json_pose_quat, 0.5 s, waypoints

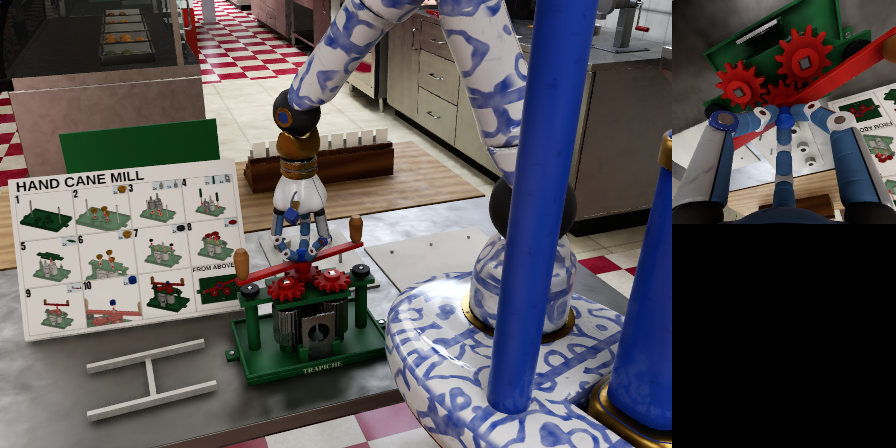R 389 169 177, 2 -1 -100, 93 36 2, 14, tips 0 -14 145, 14 8 145, -13 8 145. Base. Camera -417 630 689, 75 -49 -44, -55 -83 -1
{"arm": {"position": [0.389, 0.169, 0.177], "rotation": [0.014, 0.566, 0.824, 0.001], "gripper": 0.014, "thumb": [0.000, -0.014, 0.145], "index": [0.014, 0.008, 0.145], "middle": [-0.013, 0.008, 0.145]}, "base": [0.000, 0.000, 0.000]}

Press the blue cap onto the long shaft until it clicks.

{"arm": {"position": [0.389, 0.170, 0.190], "rotation": [0.014, 0.566, 0.825, 0.000], "gripper": 0.015, "thumb": [0.000, -0.016, 0.145], "index": [0.015, 0.008, 0.145], "middle": [-0.014, 0.008, 0.145]}}
